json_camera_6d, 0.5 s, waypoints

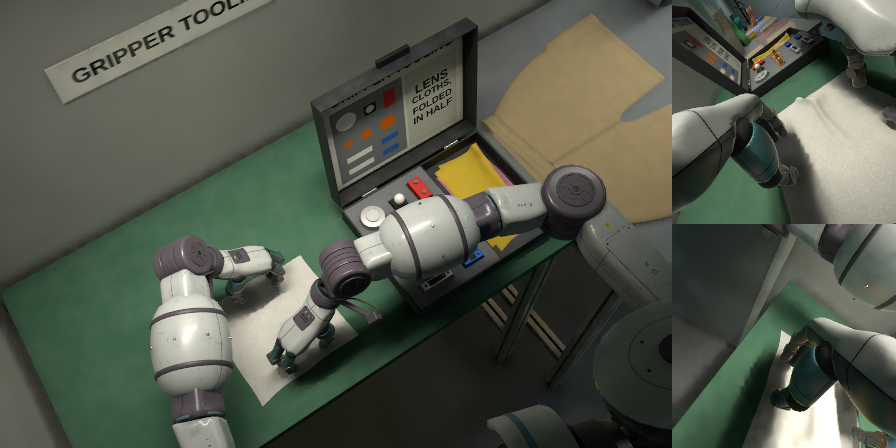R -59 265 1529, 4 50 87, -84 49 -24, 58, tips 21 19 154, 30 97 154, 6 97 155. L -169 136 1607, 5 49 87, -83 50 -24, 58, tips 22 -18 153, 30 -97 155, 6 -97 154. Base. Camera 1490, -4 -49 -87
{"right": {"position": [-0.059, 0.265, 1.529], "rotation": [0.546, 0.716, -0.436, -0.837, 0.493, -0.239], "gripper": 0.058, "thumb": [0.021, 0.019, 0.154], "index": [0.030, 0.097, 0.154], "middle": [0.006, 0.097, 0.155]}, "left": {"position": [-0.169, 0.136, 1.607], "rotation": [0.549, 0.714, -0.434, -0.834, 0.498, -0.236], "gripper": 0.058, "thumb": [0.022, -0.018, 0.153], "index": [0.030, -0.097, 0.155], "middle": [0.006, -0.097, 0.154]}, "base": [0.000, 0.000, 0.000]}

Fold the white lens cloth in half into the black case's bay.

{"right": {"position": [-0.059, 0.270, 1.539], "rotation": [0.546, 0.716, -0.435, -0.837, 0.492, -0.239], "gripper": 0.058, "thumb": [0.021, 0.019, 0.154], "index": [0.030, 0.097, 0.154], "middle": [0.006, 0.097, 0.155]}, "left": {"position": [-0.170, 0.142, 1.616], "rotation": [0.549, 0.714, -0.434, -0.834, 0.498, -0.236], "gripper": 0.058, "thumb": [0.022, -0.018, 0.153], "index": [0.030, -0.097, 0.155], "middle": [0.006, -0.097, 0.154]}, "base": [0.000, 0.000, 0.000]}
